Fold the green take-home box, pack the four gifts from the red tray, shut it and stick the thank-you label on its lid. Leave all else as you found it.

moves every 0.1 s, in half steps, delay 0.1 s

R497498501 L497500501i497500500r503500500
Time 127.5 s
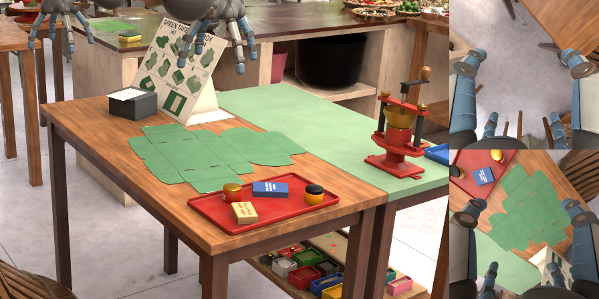C522 R498608685500600500449500586195t500390679i609500679m500609679r391500679e481550583 L355639848500600500551500414195t500610679i610500679m500390679r390500679e412578762

Li493500502r507500502
Li486500504r514500504
Li486500504r514500504
Li486500503r514500503
Li486500503r514500503
Li486500502r514500502
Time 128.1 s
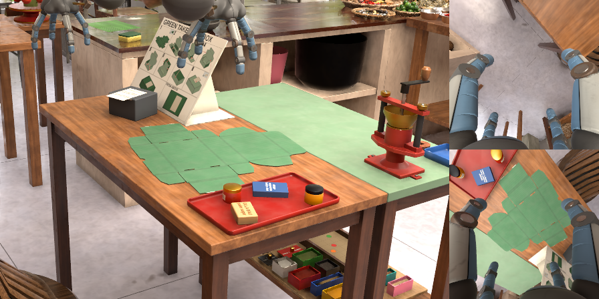C522 R498608685500600500449500586195t500390679i609500679m500609679r391500679e481550583 L355639848500600500551500414195t500610679i594500683m500390679r406500683e412578762

Li486500502r514500502
Li486500501r514500501
Li486500501r514500501
Li486500500r514500500
Li486500500r514500500
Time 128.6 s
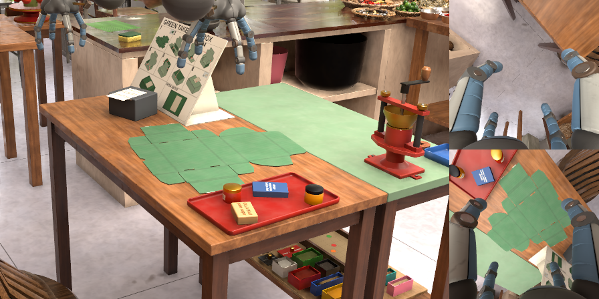C522 R498608685500600500449500586195t500390679i609500679m500609679r391500679e481550583 L355639848500600500551500414195t500610679i575500685m500390679r425500685e412578762

Li486500499r514500499
Li486500498r514500498
Li486500498r514500498
Li487500497r513500497
L496498498i487500497r513500497
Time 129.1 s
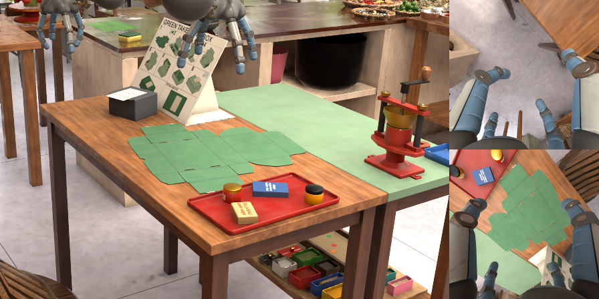C522 R498608685500600500449500586195t500390679i609500679m500609679r391500679e481550583 L355639848500600500551500414195t500610679i552500684m500390679r448500684e412578762

Li487500496r513500496
L496500500i487500496r512500497
Li487500496
Li488500495r504500499
Rt500497498i500500499m500500499r500500499 Li488500494
